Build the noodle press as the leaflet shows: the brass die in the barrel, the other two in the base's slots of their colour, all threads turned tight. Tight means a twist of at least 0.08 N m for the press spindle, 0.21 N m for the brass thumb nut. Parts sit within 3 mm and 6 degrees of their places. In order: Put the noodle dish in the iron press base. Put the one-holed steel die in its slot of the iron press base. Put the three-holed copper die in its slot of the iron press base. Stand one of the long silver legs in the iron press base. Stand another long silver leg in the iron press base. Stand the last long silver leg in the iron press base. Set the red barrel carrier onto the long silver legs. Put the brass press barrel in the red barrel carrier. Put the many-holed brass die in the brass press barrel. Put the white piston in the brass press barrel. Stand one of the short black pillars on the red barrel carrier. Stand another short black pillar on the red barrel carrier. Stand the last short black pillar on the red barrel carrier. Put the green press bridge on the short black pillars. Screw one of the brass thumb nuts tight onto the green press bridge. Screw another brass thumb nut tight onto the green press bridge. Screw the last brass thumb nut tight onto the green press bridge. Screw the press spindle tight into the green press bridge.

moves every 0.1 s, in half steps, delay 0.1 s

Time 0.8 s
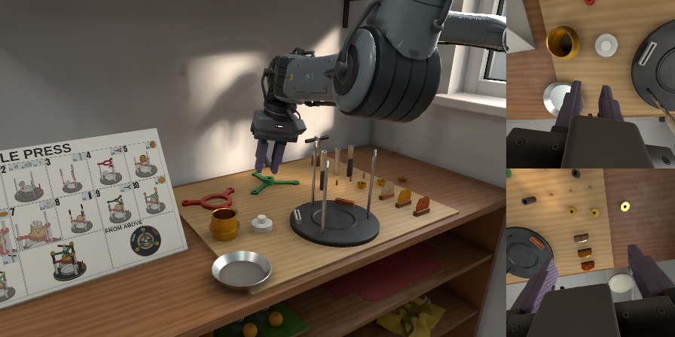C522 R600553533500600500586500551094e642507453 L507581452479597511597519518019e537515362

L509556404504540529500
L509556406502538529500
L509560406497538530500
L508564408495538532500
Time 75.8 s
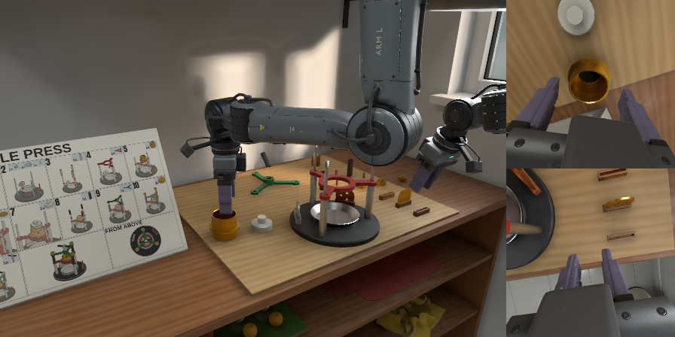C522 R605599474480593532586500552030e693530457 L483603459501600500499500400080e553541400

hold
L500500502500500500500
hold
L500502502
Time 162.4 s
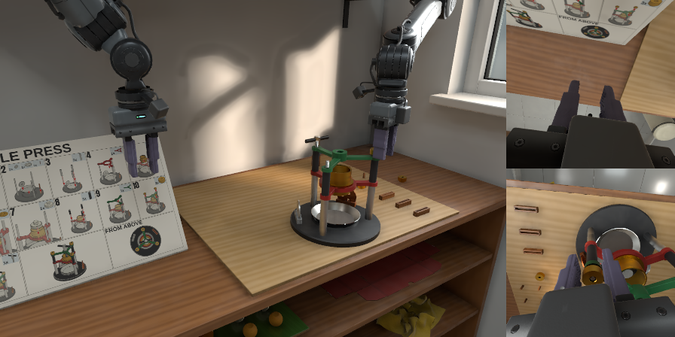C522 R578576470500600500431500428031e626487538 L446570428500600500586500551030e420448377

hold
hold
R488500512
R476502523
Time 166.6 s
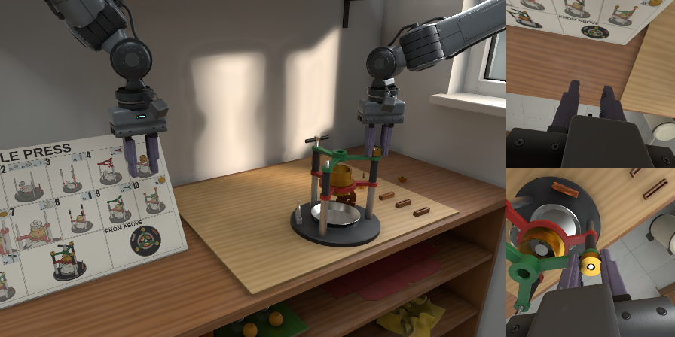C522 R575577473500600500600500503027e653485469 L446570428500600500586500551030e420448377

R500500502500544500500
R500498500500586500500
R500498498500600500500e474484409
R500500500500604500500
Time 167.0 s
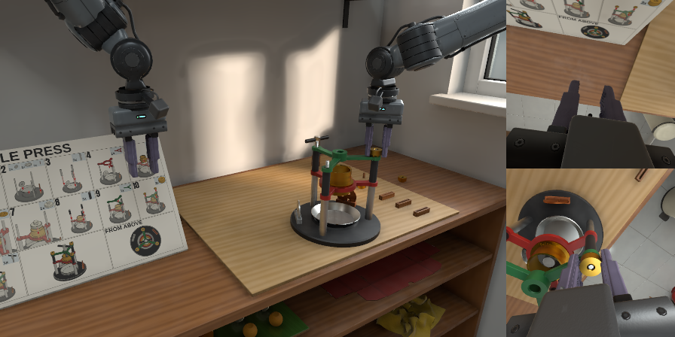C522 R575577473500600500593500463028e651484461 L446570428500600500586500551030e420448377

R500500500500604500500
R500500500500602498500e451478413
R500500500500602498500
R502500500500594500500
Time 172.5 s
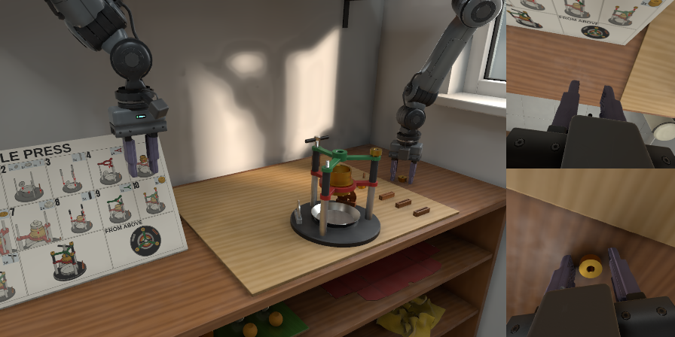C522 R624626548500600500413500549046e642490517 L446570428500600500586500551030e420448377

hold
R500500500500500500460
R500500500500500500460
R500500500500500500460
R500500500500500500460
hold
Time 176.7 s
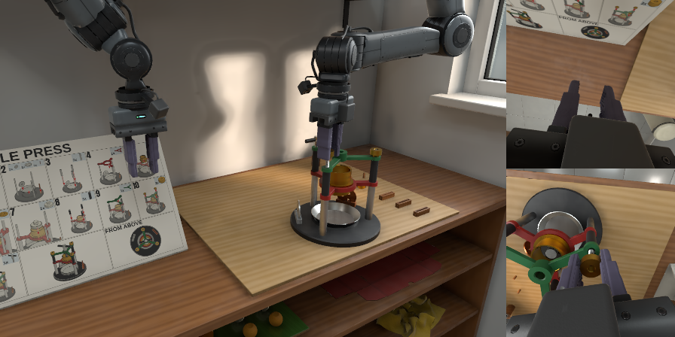C522 R542572454499600501430500428027e617508497 L446570428500600500586500551030e420448377

R498522500500508500500
R500514500500548500500
R500504500500590500500
R502502500500610500500
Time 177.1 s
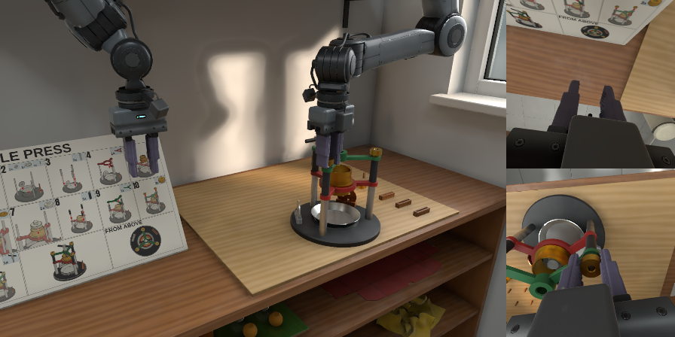C522 R542576454500600501415500448027e615508501 L446570428500600500586500551030e420448377

R502502500500616500500
R502502500500616500500
R504502501500614500500
R504502501500614500500
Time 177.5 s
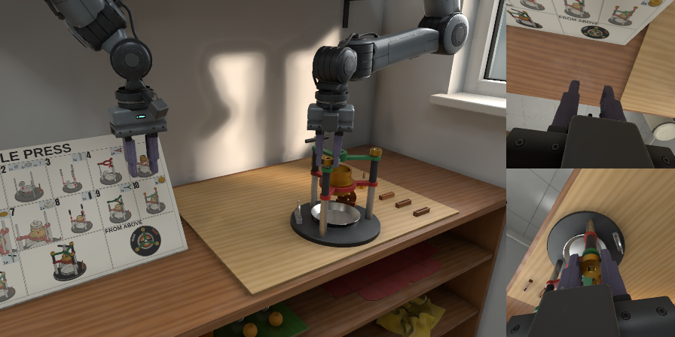C522 R542576454500600501405500530027e616508502 L446570428500600500586500551030e420448377

R506502499500606500500
R506502499500568500500
hold
hold
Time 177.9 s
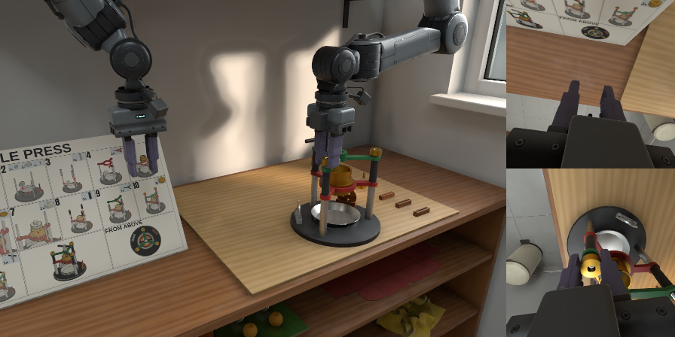C522 R541576454500600500440499580027e617507503 L446570428500600500586500551030e419448377

hold
R506502499500500498510
R506502499500500498505
hold
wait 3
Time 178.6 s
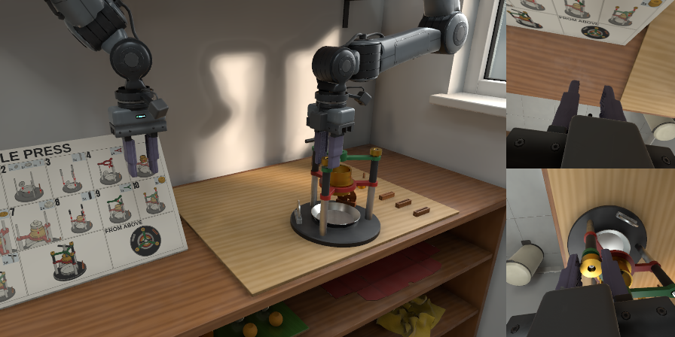C522 R542576454500600501440500580032e617507503 L446570428500600500586500551030e420448377

R489498494
R467498489
R466498485498500502500
R489498482
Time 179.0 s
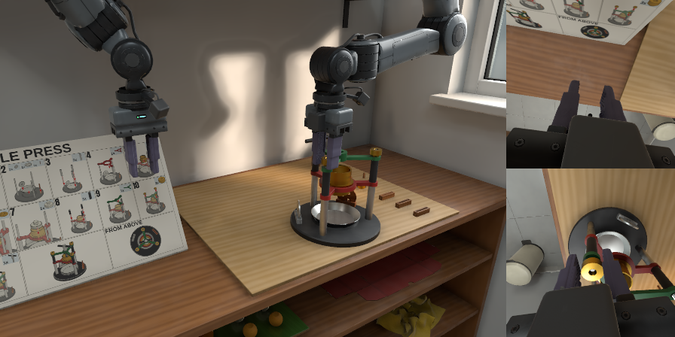C522 R538576452500600500440500580032e614509499 L446570428500600500586500551030e420448377

R524500500500500500500
R554500529
R556500543
R527500533
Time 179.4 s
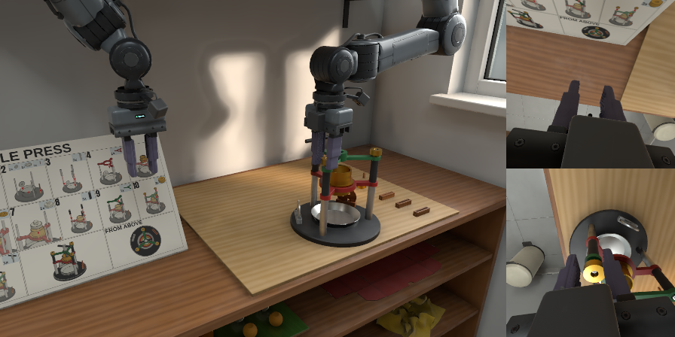C522 R544576455500600500440500580032e620506504 L446570428500600500586500551030e419448377

R481500503
R444500469
R444500457
R474500470
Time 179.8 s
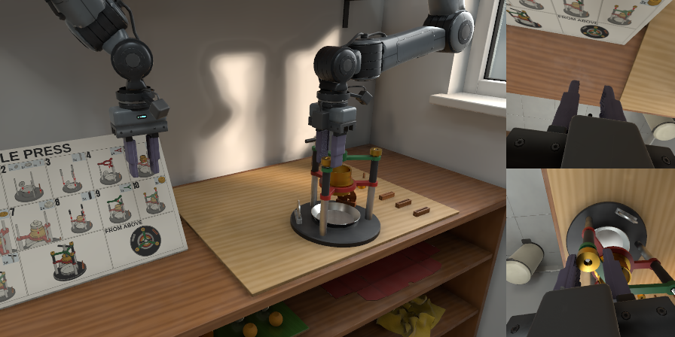C522 R541576454500600500440501580032e617508501 L447570428500600500586500551030e420448377

R521500497
R556500529
R554500543
R527502533
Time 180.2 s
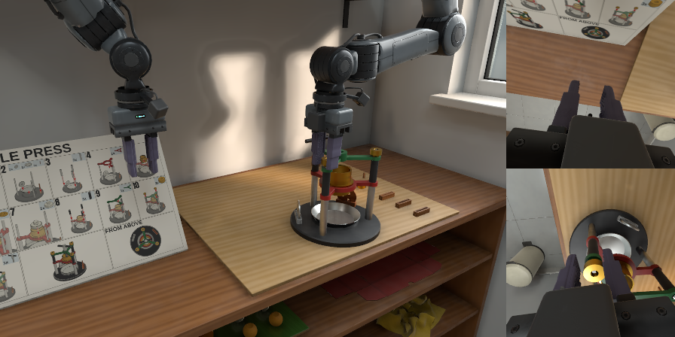C522 R542576454500600500440500580032e617507503 L446570428500600500586501551030e419448377

R481502503
R444500469
R444498457
R474498470
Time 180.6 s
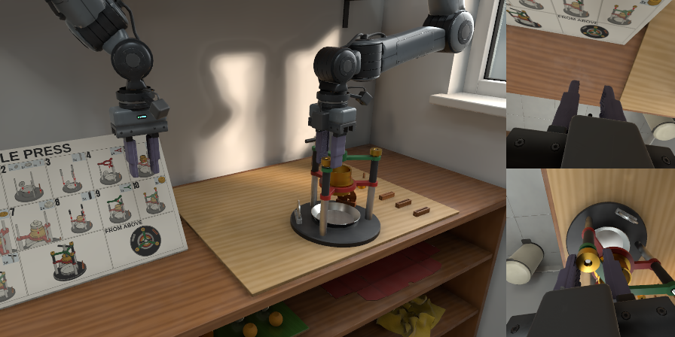C522 R541576454500600500440500580032e617508501 L447570428500600500586500551030e420448377

R521500497
R556502529
R554500543
R528500531
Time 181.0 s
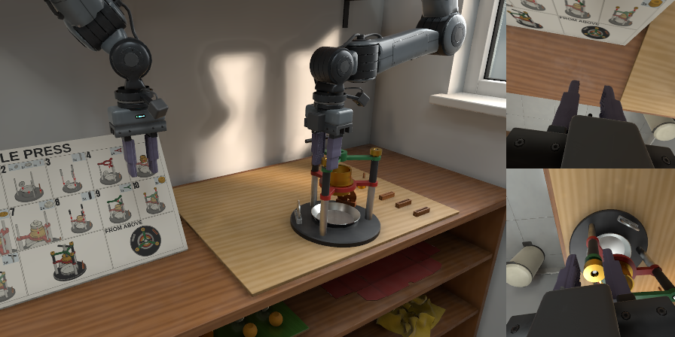C522 R542576454500600500440500580032e617507503 L446570428500600500586501551030e419448377

R481502503
R444500471
R446500459
R472500469
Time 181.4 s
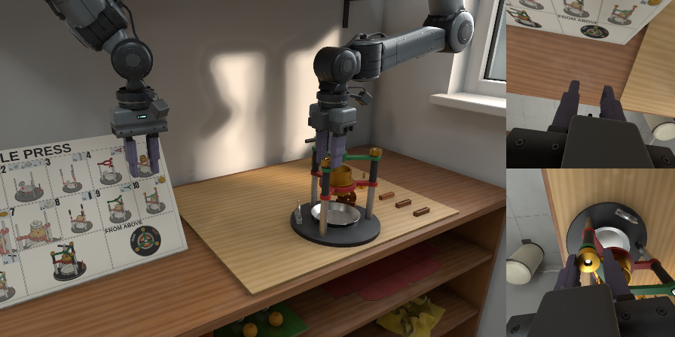C522 R541576454500600500440501580032e617508501 L447570428500600500586500551030e420448377

R519500497
R556500529
R556500543
R528500531
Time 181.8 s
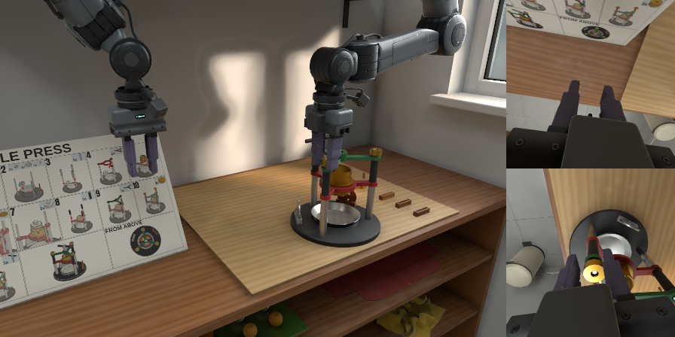C522 R542576454500600500440500580032e617507503 L446570428500600500586501551030e419448377

R479500503
R444500471
R446500459
R472500469
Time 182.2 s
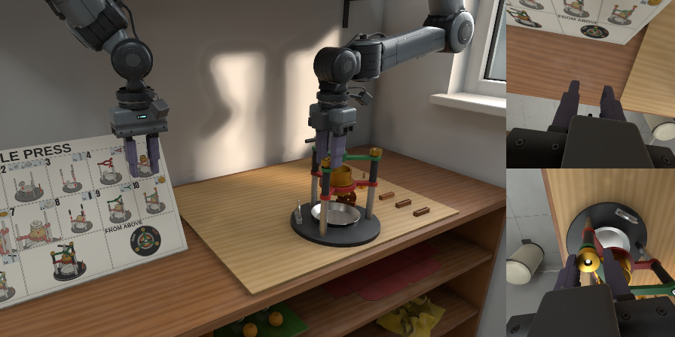C522 R541576454500600500440500580032e617508501 L447570428500600500586500551030e420448377

R519500497
R556500529
R556500543
R528500531
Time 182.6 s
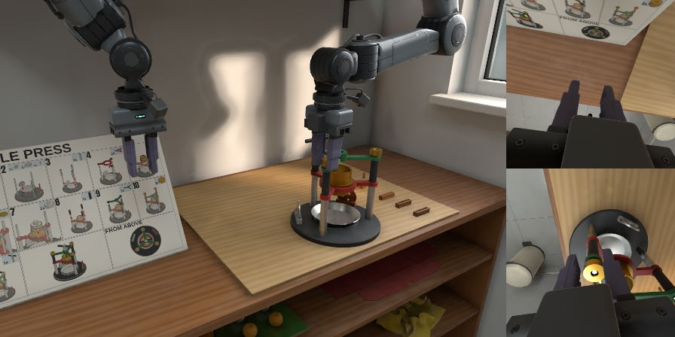C522 R542576454499600500440500580032e617507503 L446570428500600500586501551030e419448377

R482502501
R444500471
R446500459
R472500469
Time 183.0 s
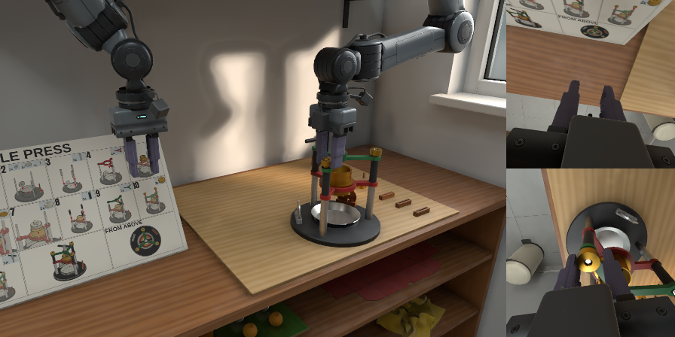C522 R541576454500600500440500580032e617508501 L447570428500600500586500551030e420448377

R509500493
R528500517
R525500524
hold
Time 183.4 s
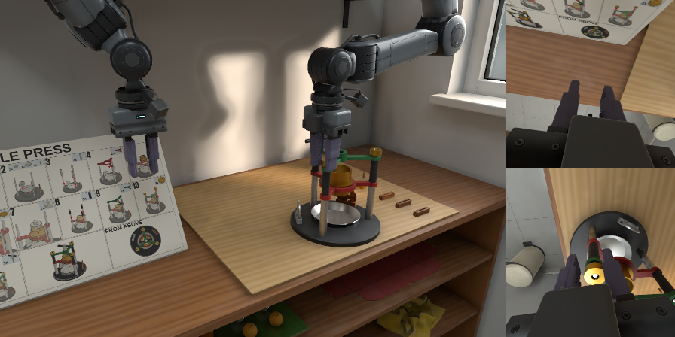C522 R540576452500600500440500580032e615508501 L446570428500600500586500551030e420448377

R502500502
hold
hold
R481500491
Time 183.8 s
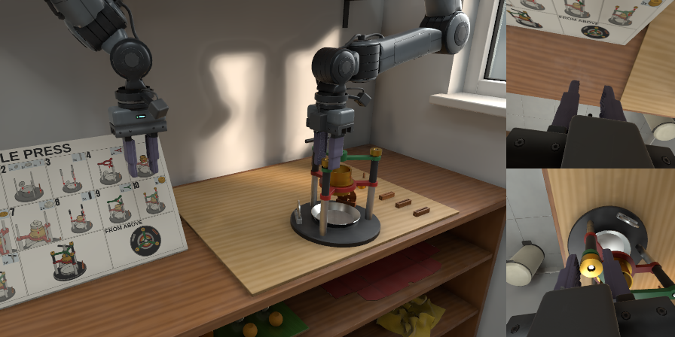C522 R541576454500600500440500580032e617507502 L446570428500600500586500551030e419448377

R466500483
R479500480
R506500489
R540500514
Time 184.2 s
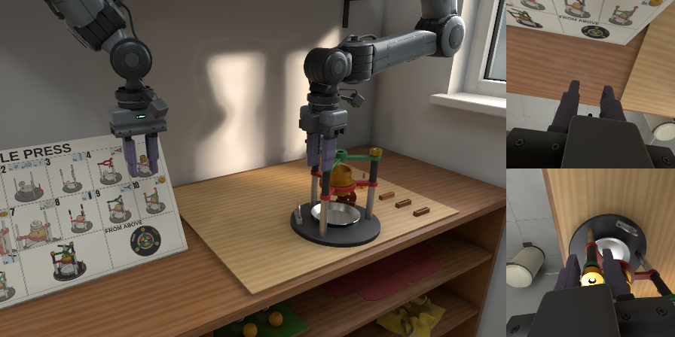C522 R537576451500600500440500580032e613509499 L446570428500600500586501551030e419448377

R559500540
R546502540
R507502519
R460500486
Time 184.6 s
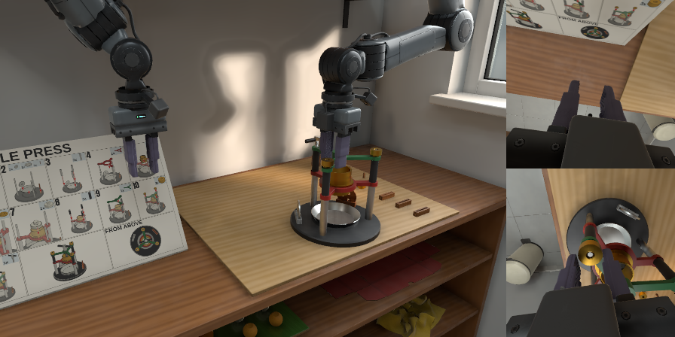C522 R546576457500600500440500580032e621506504 L447570428500600500586500551030e419448377

R439500460
R455498463
R495498481
R542500515
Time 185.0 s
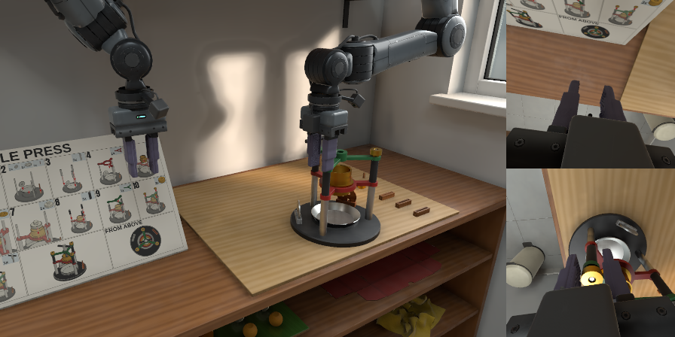C522 R537576451500600500440500580032e613509500 L446570428500600500586501551030e419448377

R561500540
R544502539
R507502519
R460500486
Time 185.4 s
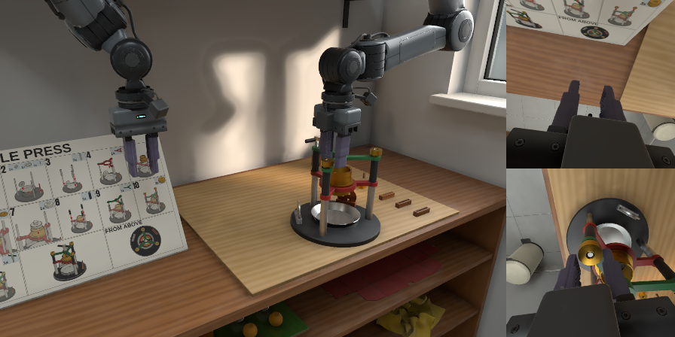C522 R546577457500600500440500580032e621506504 L447570428500600500586500551030e419448377

R439500460
R456500461
R491500480
R521500507
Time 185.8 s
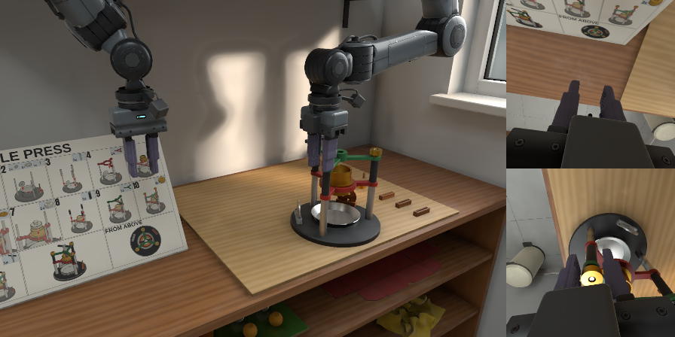C522 R537577451500600500440500580032e613509499 L446570427500600500586501551030e420448377

R527498524
R519500519
R507500505
R500500500
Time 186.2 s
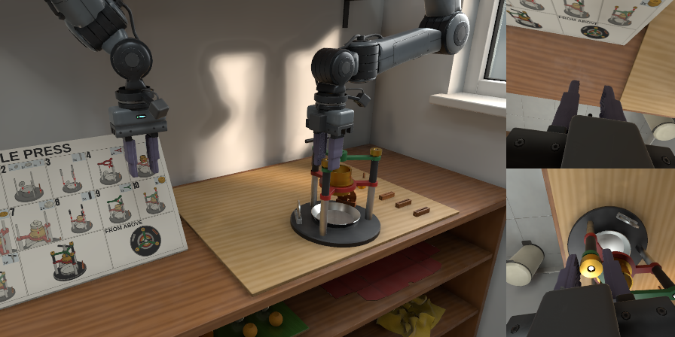C522 R542577454500600500440500580032e617507502 L446570428500600500586500551030e420448377

hold
hold
hold
R500500500500500500468
hold
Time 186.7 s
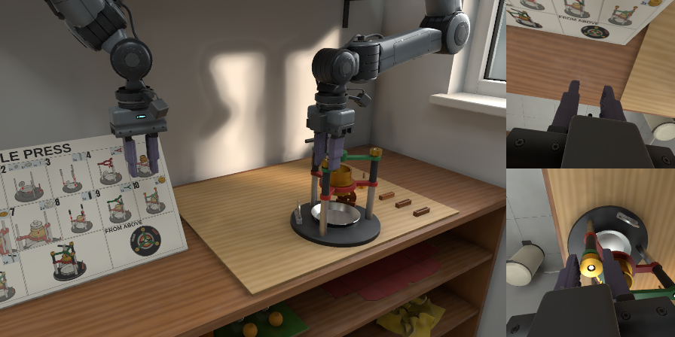C522 R542577454500600500440500580032e617507502 L446570428500600500586500551030e420448377

hold
hold
hold
hold
R500500500500524500500
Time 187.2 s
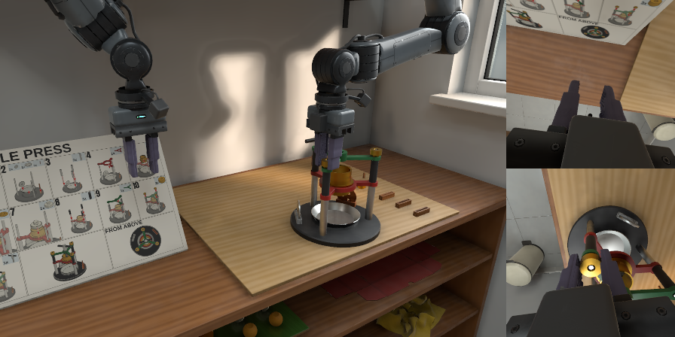C522 R542577454500600500440500580027e617507502 L446570428500600500586500551030e420448377

R500500500500568500500
R500500500500598500500
R500500500500608500500
R500500498500608500500
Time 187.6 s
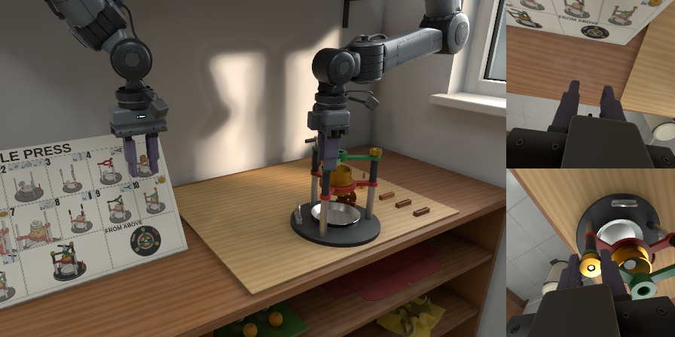C522 R541577454500600500501500600027e617508502 L446570428500600500586500551030e420448377

R500500498500608500500
R500500498500608500500
R500500498500608500500
R500500498500606500500
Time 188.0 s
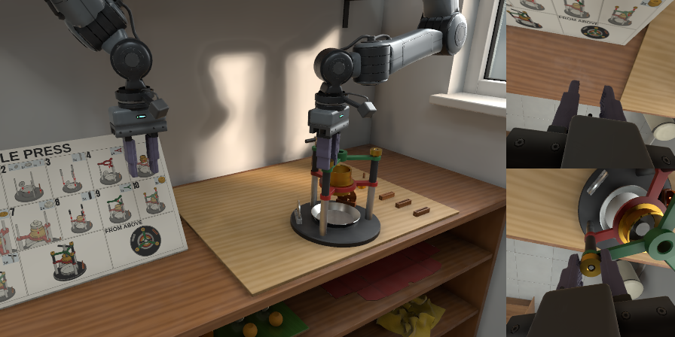C522 R542577454500600500567500574027e615508501 L446570428500600500586500551030e420448377

R500500498500606500500
R498500498500608500500
R498500498500610500500
R498500498500610500500
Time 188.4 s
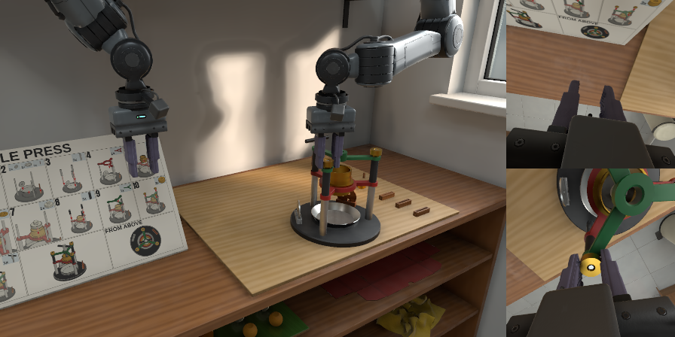C522 R542577454500600500600500503027e612509498 L446570428500600500586500551030e420448377

R498500498500610500500e491504482
R498500498500610500500e494502497
R500500502500610500500e500500502
R500500500500610500500e500500498
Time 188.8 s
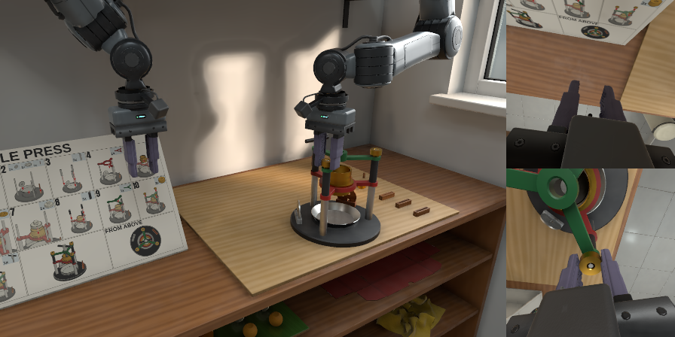C522 R542577454500600500570500429028e610510494 L446570428500600500586500551030e419448377

R500500500500610500500e497500493
R500500500500586500500
R500500500500542500500e498502498 L500500500
hold
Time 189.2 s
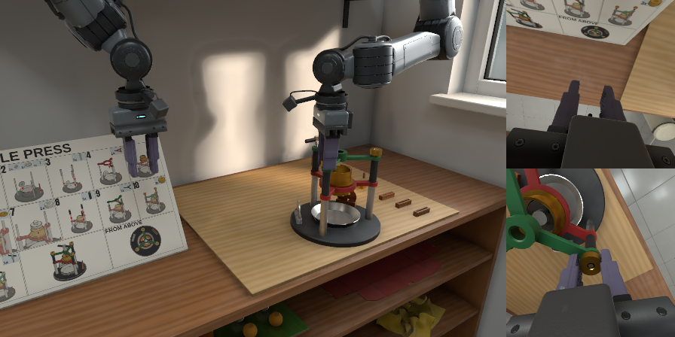C522 R541577454500600500509500400027e610510493 L446570428500600500586500551030e420448377

hold
hold
R502500498500500500510
R502500498500500500508
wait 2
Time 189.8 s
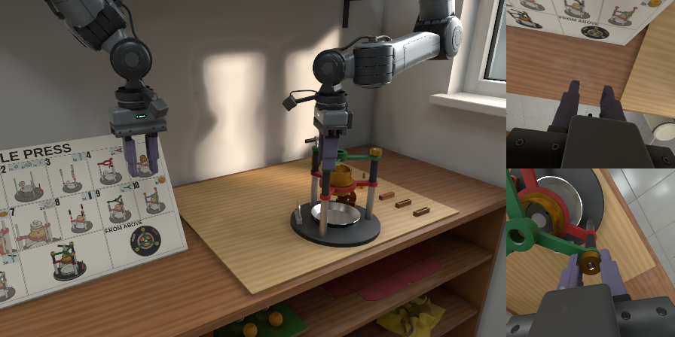C522 R541577454500600500508500400027e610510493 L446570428500600500586500551030e419448377

hold
hold
R500498502500488500500
R500490500500470500500
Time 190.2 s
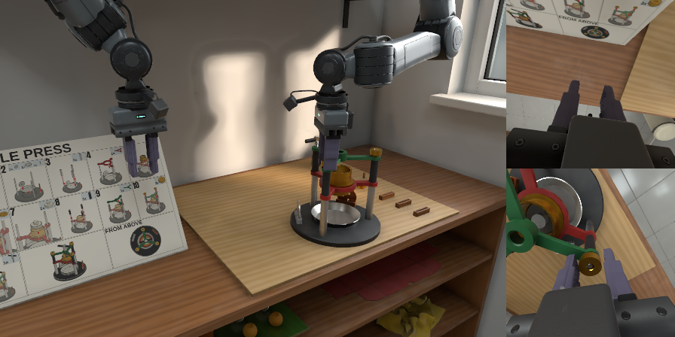C522 R542577454500600500508500400034e610510493 L446570428500600500586500551030e419448377

R500480502500446500500
R500470502500426500500
R504470513500414498500
R509476532500414498500
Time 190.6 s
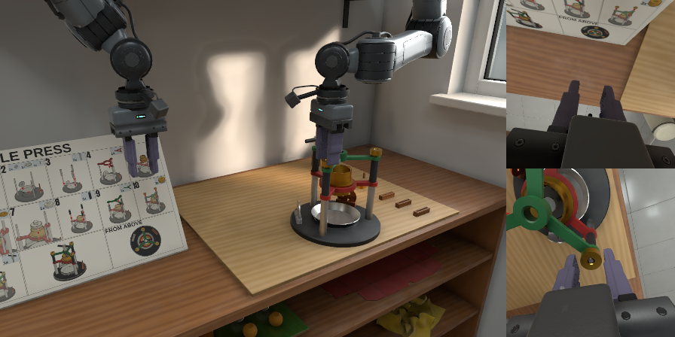C522 R542572455500600500552500415034e606509506 L446570428500600500586500551030e419448377

R512484540498426500500
R509492534498446500500
R505496519500466500500
R501498508
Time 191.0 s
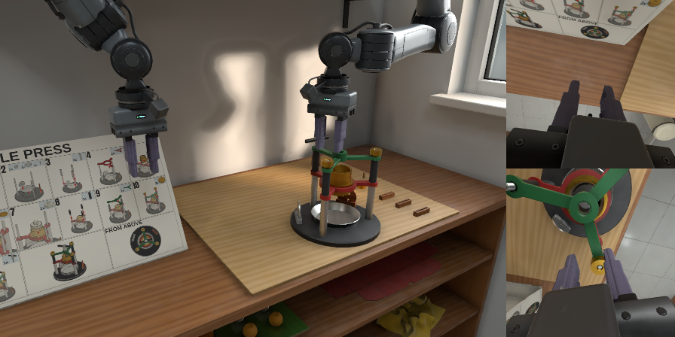C522 R544569461500600500585500447034e614507508 L446570428500600500586500551030e419448377

hold
hold
R500500500500500500500
R500498502500498500500
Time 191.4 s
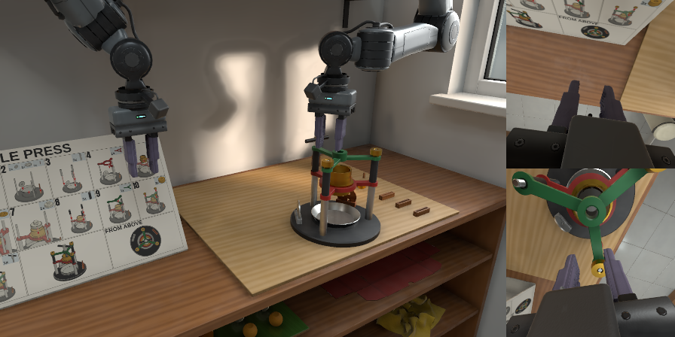C522 R544569462500600500588500453034e615507508 L446570428500600500586500551030e419448377

R503494507498490500500e521496493
R506490513496480499500
R513488522496470499500e553486484
R515486531498462502500e563480484
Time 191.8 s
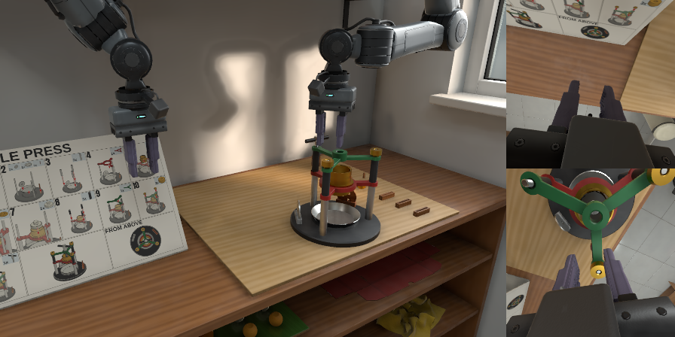C522 R545566465500600498594499466034e622505506 L446570428500600500586500551030e419448377

R522484538500460502500e565474484
R526484541502460502500e561472487
R526486539504464501500e552474490
R522490530504472501500
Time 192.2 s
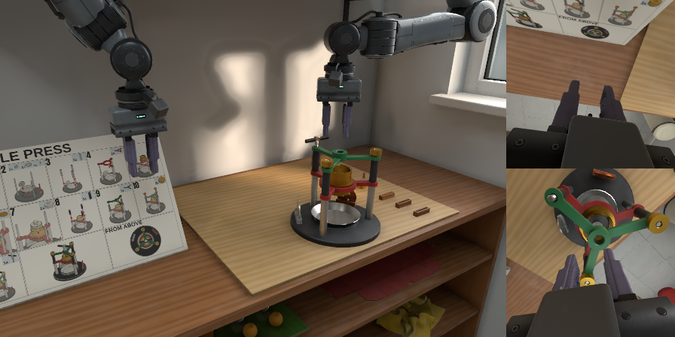C522 R550563473500600499600500492034e632501504 L446570428500600500586500551030e420448377

R514494516502484500500
R505498507
hold
hold
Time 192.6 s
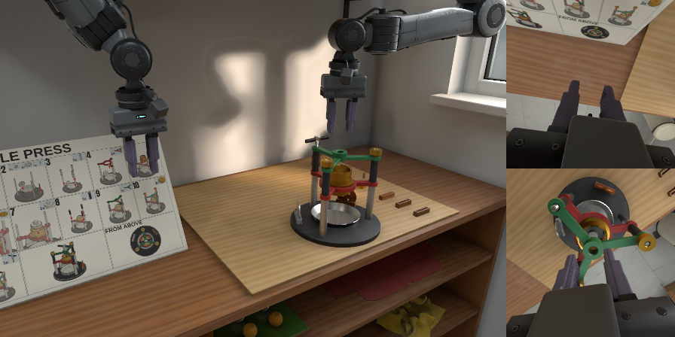C522 R552562476500600500600500502034e638498503 L446570428500600500586500551030e420448377

R502504502500500500512
R511516520500494500500
R522532538500490500500
R534544554500486500500
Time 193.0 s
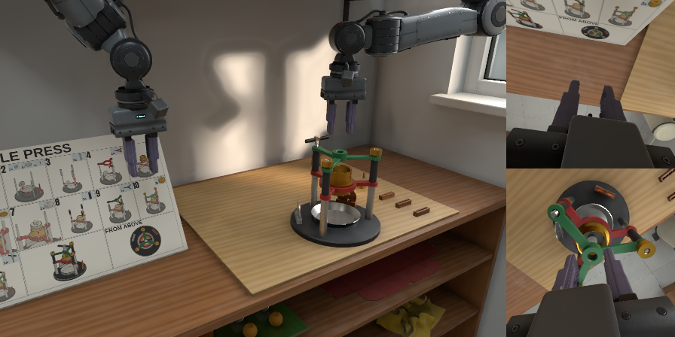C522 R553565479500600500600500505042e639497501 L446570428500600500586500551030e420448377

R538552565500482500500
R543558572500480500500
R546562578502480500500
R552564583502480500500
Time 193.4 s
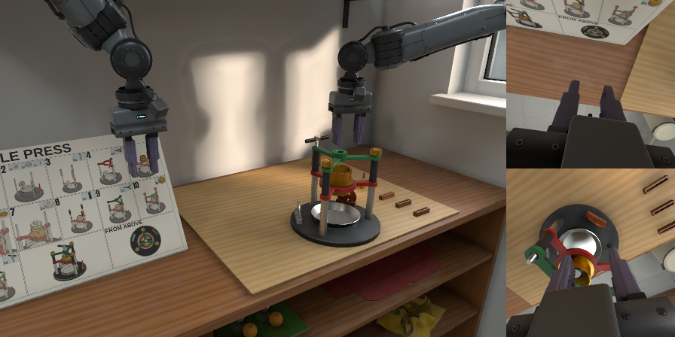C522 R562577494500600499598500518046e646493475 L446570428500600500586500551030e420448377

R553568587502478500500
R555572588500476500500
R555574590500476500500e470530526
R553576585502478500500e483528556
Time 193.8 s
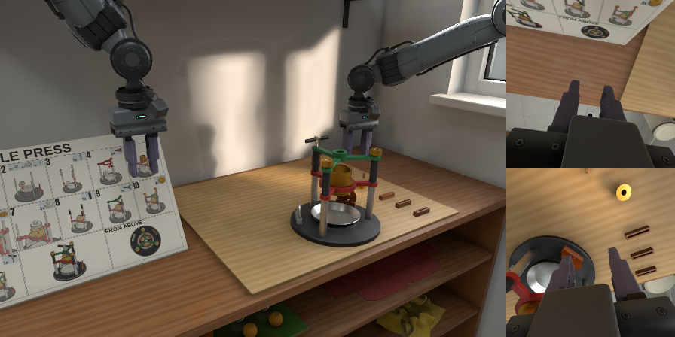C522 R575594515500600499593501537046e635497463 L446570428500600500586500551030e420448377

R550578583502478500500
R540574569500480500500
R527560547500486500500
R516542525
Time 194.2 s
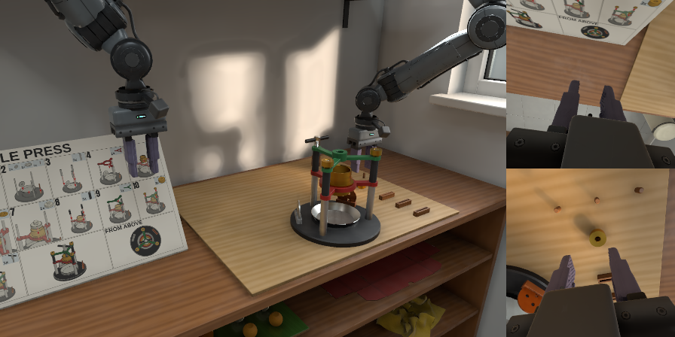C522 R584609529500600500587500549046e633501474 L446570428500600500586500551030e420448377

R507520507500498500500
hold
R500500500
hold
R500504500
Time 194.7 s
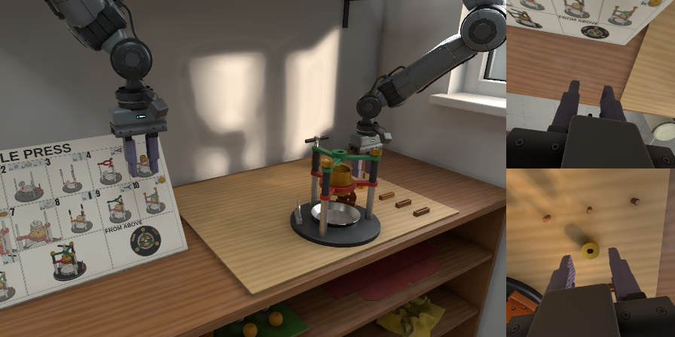C522 R585613531500600500586500551046e631503479 L446570428500600500586500551030e420448377

R498518500500500498500
R498532500
R498534498
R500530500
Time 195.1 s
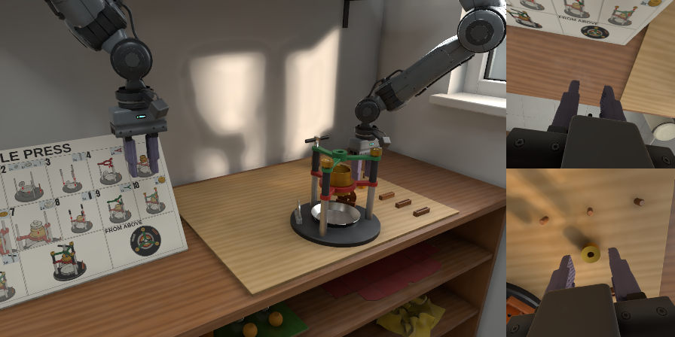C522 R585617531501600500586500551046e630504480 L446570428500600500586500551030e420448377

R500528500
R498524500
R500512498
hold
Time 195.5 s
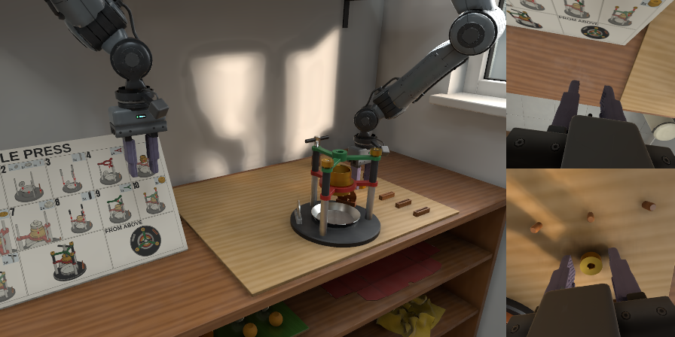C522 R585623531501600500586500551046e627505483 L446570428500600500586500551030e420448377

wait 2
R500500500500500500460
R500500500502500500460
R500500500502500500460
hold
